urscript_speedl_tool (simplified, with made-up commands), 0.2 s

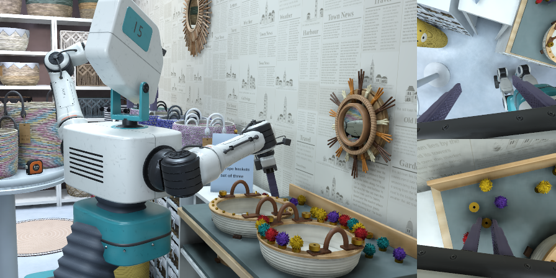R 250 439 1571, 26 97 -1, -3 0 -100, 23. L -238 118 1625, 0 100 0, 70 0 -71, 128. Base. Camera 1274, 0 14 99, 100 -2 0

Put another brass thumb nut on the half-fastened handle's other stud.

right: speedl(in_tool([-0.001, 0.001, -0.005, 0.00, 0.00, 0.00]), a=5)
right: rq_move(255)
left: speedl(in_tool([0.000, 0.000, 0.000, 0.00, 0.00, 0.00]), a=5)
left: rq_move(0)
set_base([0.000, 0.000, 0.00])
